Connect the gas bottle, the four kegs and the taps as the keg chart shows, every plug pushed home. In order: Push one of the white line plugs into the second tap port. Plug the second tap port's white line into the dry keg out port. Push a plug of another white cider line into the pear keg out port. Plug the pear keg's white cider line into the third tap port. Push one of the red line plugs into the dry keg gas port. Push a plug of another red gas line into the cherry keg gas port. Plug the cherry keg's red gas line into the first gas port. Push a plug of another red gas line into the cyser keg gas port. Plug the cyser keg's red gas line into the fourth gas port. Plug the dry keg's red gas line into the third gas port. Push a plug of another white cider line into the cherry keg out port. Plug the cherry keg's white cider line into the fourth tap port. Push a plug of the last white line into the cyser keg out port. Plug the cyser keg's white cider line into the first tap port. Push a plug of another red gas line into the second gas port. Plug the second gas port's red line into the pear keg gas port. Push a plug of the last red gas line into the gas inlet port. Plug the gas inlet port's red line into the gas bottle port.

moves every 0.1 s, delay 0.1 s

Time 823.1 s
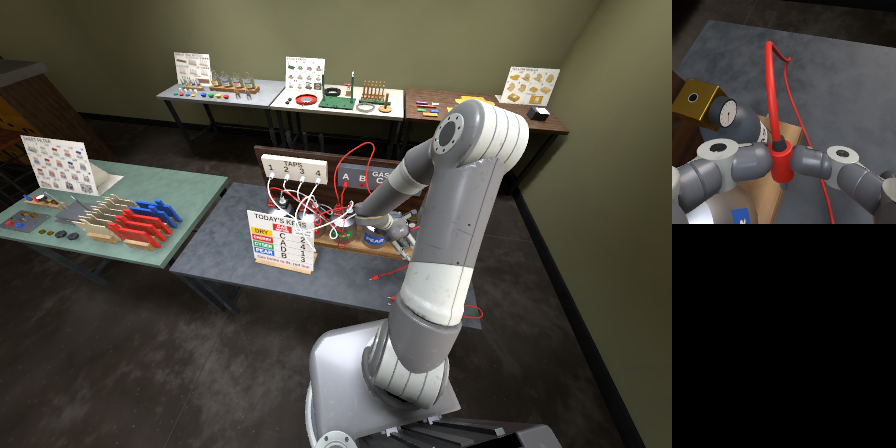C551 R572680385570567524515520403011t500480658i530598675m500514660r470595676e550547327

R508471529508488475500e471512518
R512476532508489476500e475517520
R519485534506491479500e483521522
R523495533504493484500
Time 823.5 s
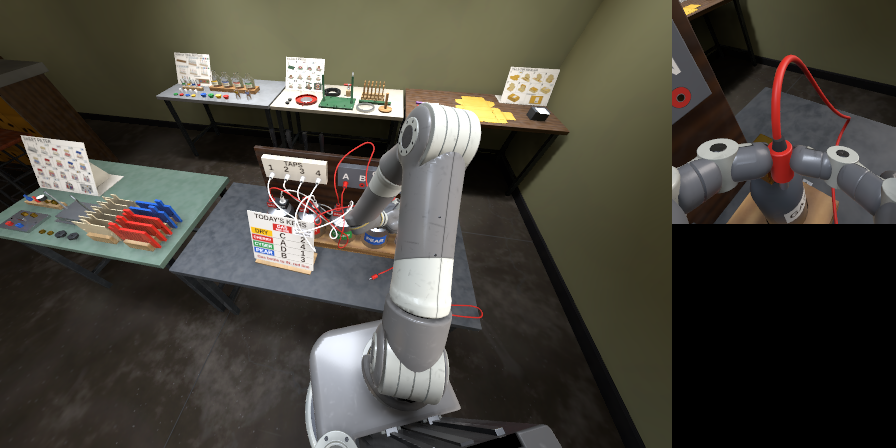C551 R576667398583537543538519410011t500480658i530595676m500514660r470595676e539551334

R520504524502495491500
R513510513500498496500
R506508505
Rt500513493i500499501m500478486r500499500
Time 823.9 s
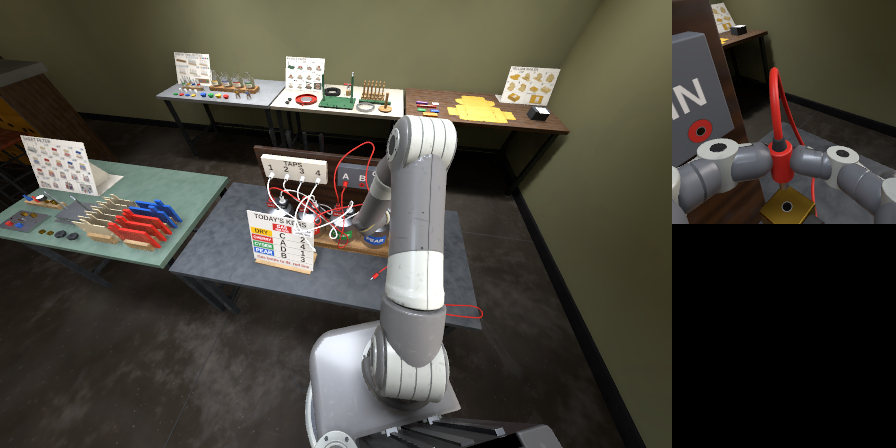C551 R585668408584523549547515413011t500480658i530595676m500514660r470595676e537559341

Rt500510495i500497501m500483490r500497501
Rt500507497i500496501m500488494
Ri500498501r500499500
Ri500501500m500487493r500501500
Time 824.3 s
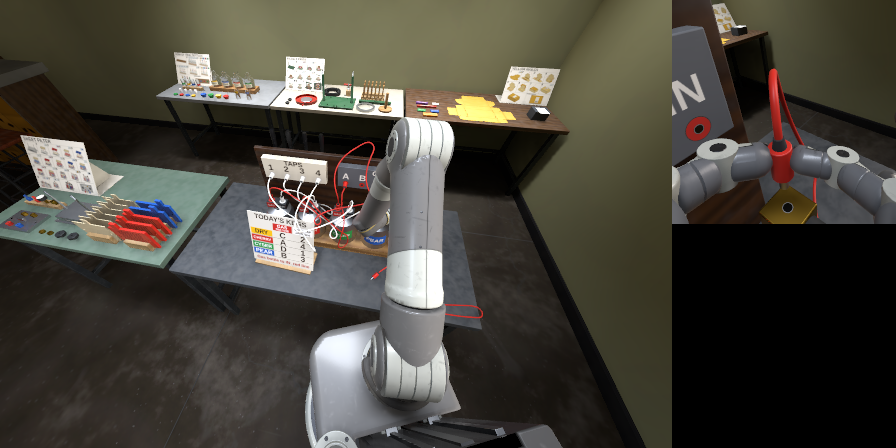C551 R585668408584523549547515413011t500480658i530592677m500514661r470592677e537559341

hold
hold
hold
hold
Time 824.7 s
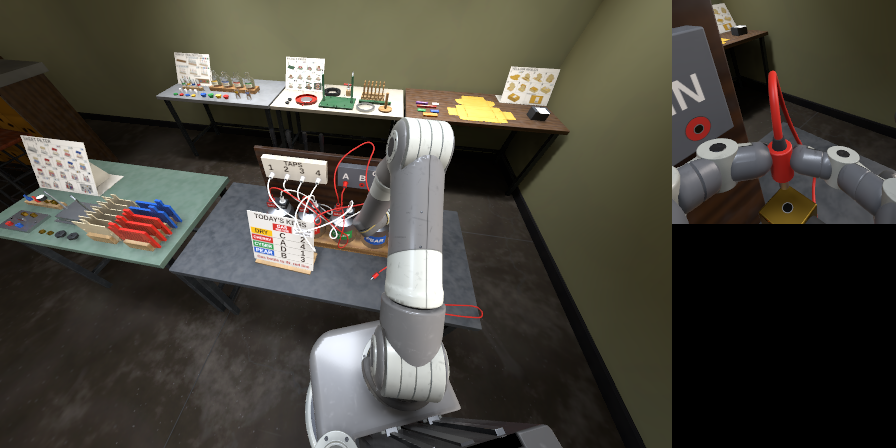C551 R585668408584523549547515413012t500479658i530594677m500514661r470594677e537559341

R500506500501499498500
R499513500501499497500
R499516501501500497500
R499514501501500498500
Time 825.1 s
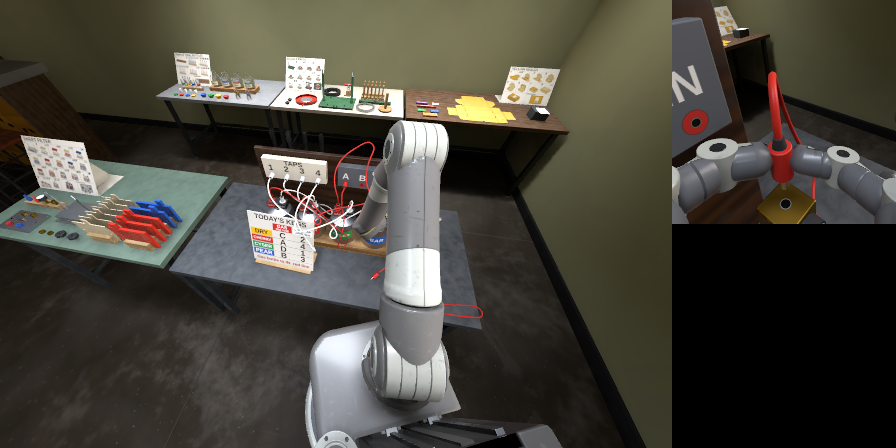C551 R584671408584520550548514414012t500479658i530594677m500514661r470594677e535565345

R500510500e501511508
R500507499
R500506500
R500506500
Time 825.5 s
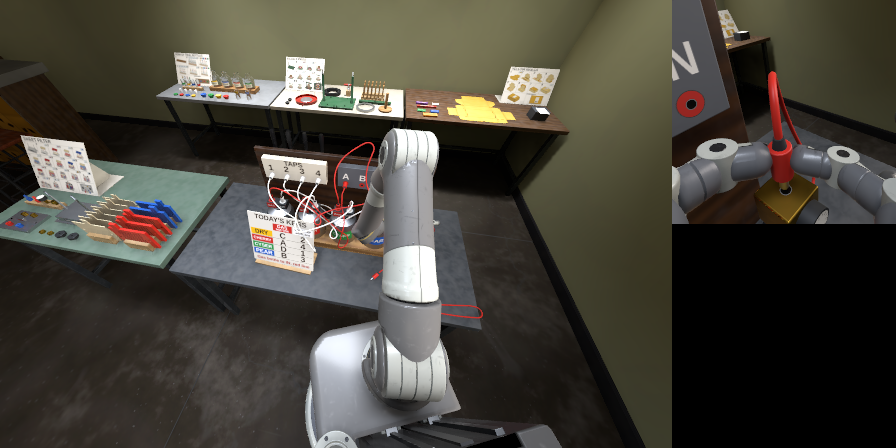C551 R584676409584519550548514414012t500479658i530594677m500514661r470594677e535569348

R500505500
R500505500
R499505500t500509496i500501499m500485492r500501499
R499506501t500510495m500483490
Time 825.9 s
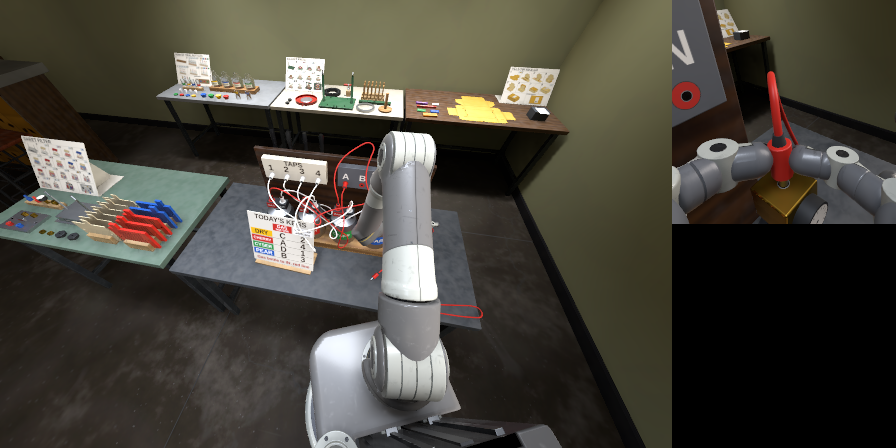C551 R585678409584518550548514414011t500480658i530594677m500513661r470594677e535570349

Rt500512494m500481488
Rt500513493m500478486
Rt500514493m500476485
Rt500514492m500475483
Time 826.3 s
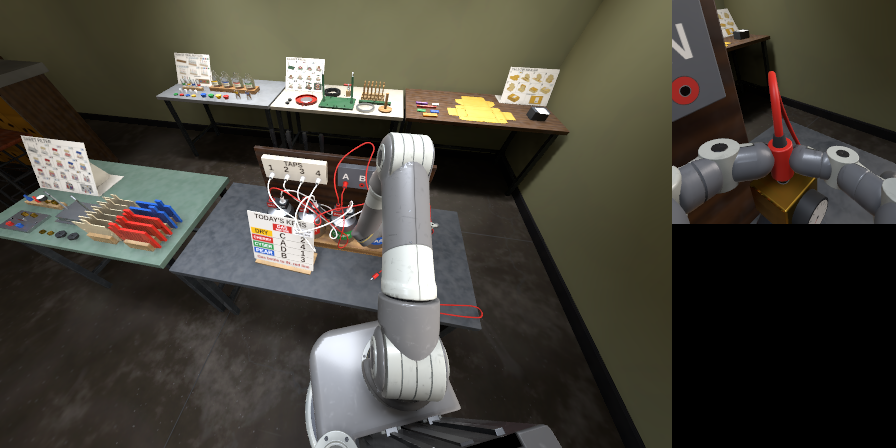C551 R585679409584519550548514414010t500481657i530594676m500514661r470594676e535571349

Rm500475484
hold
Rt500510495m500480489
Rt500504499m500493497
R500501501499500501500t500499500m500501500
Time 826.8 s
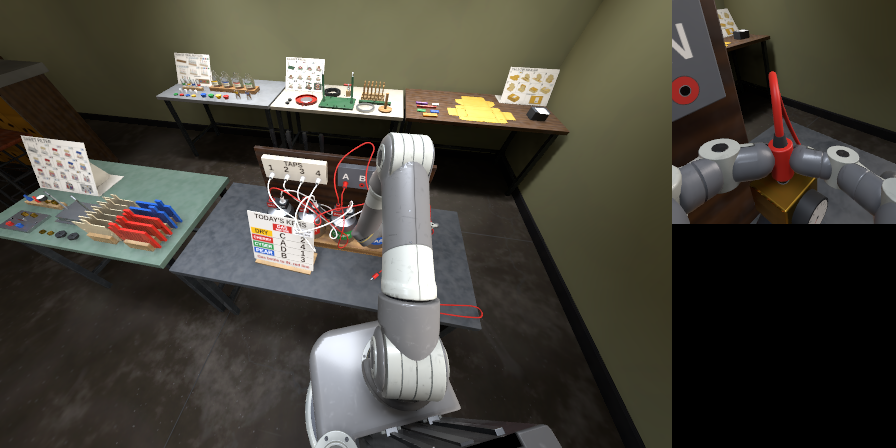C551 R585679409584519550548514414010t500481657i530594676m500514661r470595676e535571349

R500501501495499504500t500498500m500502500
R501500501490498507500t500496500m500503500
R502499500487497509500t500495500m500503500
R502498500487496510500t500495500i500514493m500506499r500514493
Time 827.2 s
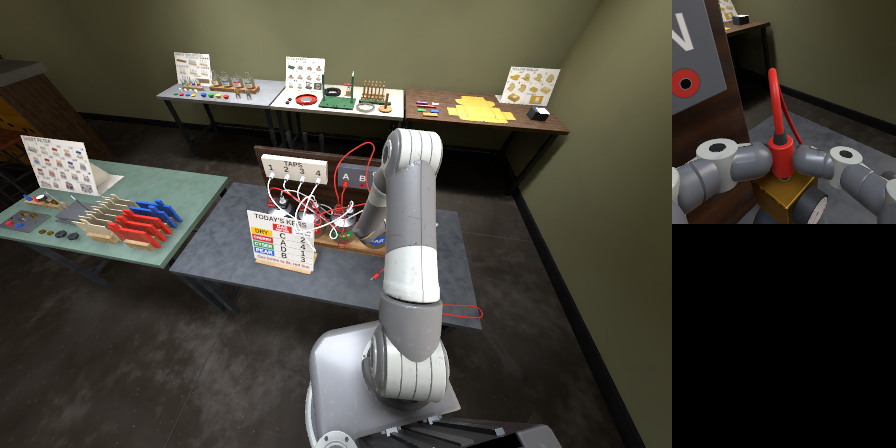C551 R584679409582527550549510413014t500479658i530594676m500516661r470595676e538566346

R501498500487496510500t500497500i500517491m500504499r500517491e523477477
R501498500487497510500t500500501i500521488r500521488
R501498500487497510500t500502500i500517488r500518488
R501498501487497510500i500513490r500513490
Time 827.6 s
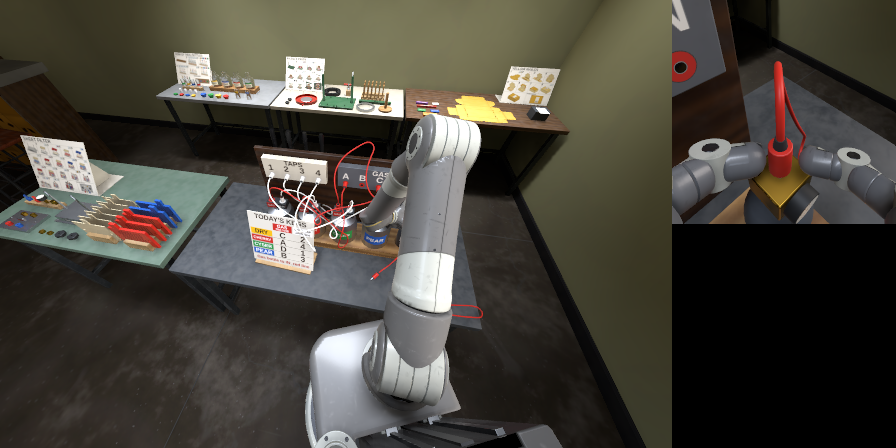C551 R585679409575548546553500415023t500475658i530611668m500521660r470611668e546556337

R501499500487497510500i500506495
R501499501488497509500r500504496
R500498501492498506500i500505496r500504496
Rr500504496
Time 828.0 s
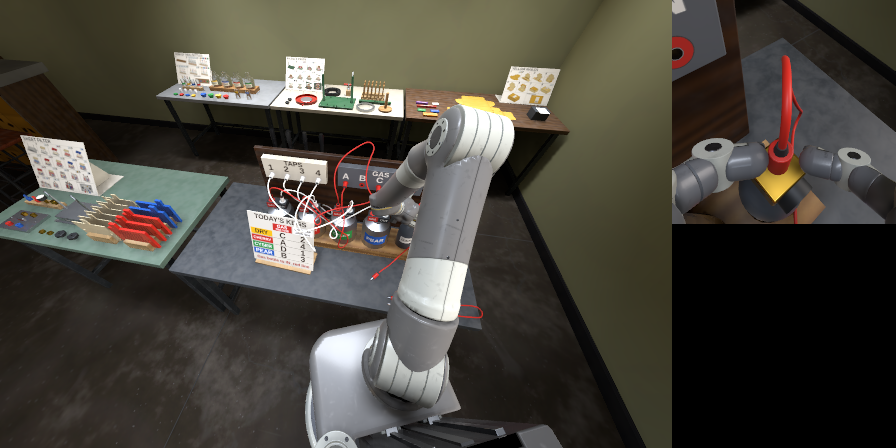C551 R585678409565565539557492418021t500477658i530622660m500521660r470621660e551550330

R500500500i500502498r500503497
Rt500504500m500496500r500504497
Rt500505500m500495500
Rm500495500
